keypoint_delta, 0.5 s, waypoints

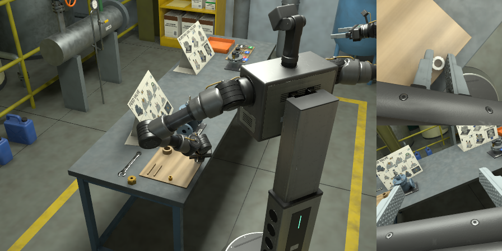R 750 725 1935, -79 29 54, 57 4 82, 110. L 47 1287 1629, -7 85 52, 99 0 14, 18. Base. Camera 2118, 0 55 83, 100 0 0

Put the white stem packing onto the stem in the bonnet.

R500500500 L485349604482500497518500502 B500500500
